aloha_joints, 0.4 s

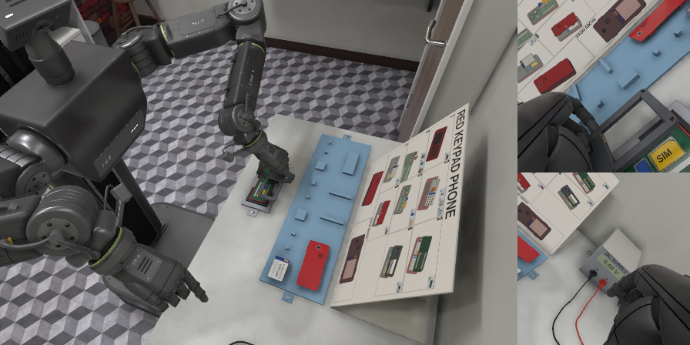R joints -13 122 26 120 95 -56 49, 474 -287 239, 0 0 -100, 100 0 0, 61, tips 13 -11 103, 13 89 104, 5 37 63, -9 34 56, -18 33 50. L joints 104 38 -118 122 48 -67 96, 493 102 34, 1 0 -100, -100 2 -1, 28, tips 13 -12 91, 13 -67 92, 6 -37 53, -9 -35 47, -18 -35 43. Torso joints 611. Camera 702 -399 760, -28 55 -78, 93 37 -7
[1.809, 0.670, -2.055, 2.130, 0.844, -1.165, 1.683, 0.35, 0.013, -0.012, 0.091, 0.013, -0.067, 0.092, 0.006, -0.037, 0.053, -0.009, -0.035, 0.047, -0.018, -0.035, 0.043, -0.222, 2.130, 0.456, 2.094, 1.664, -0.981, 0.851, 0.76, 0.013, -0.011, 0.103, 0.013, 0.089, 0.104, 0.005, 0.037, 0.063, -0.009, 0.034, 0.056, -0.018, 0.033, 0.050, 0.611]

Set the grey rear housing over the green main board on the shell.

[1.808, 0.687, -2.079, 2.215, 0.807, -1.191, 1.746, 0.16, 0.013, -0.017, 0.090, 0.014, -0.060, 0.090, 0.005, -0.037, 0.054, -0.009, -0.035, 0.047, -0.018, -0.035, 0.043, -0.221, 2.132, 0.458, 2.092, 1.667, -0.984, 0.849, 0.76, 0.013, -0.010, 0.103, 0.012, 0.089, 0.104, 0.005, 0.036, 0.063, -0.009, 0.034, 0.056, -0.017, 0.033, 0.050, 0.610]
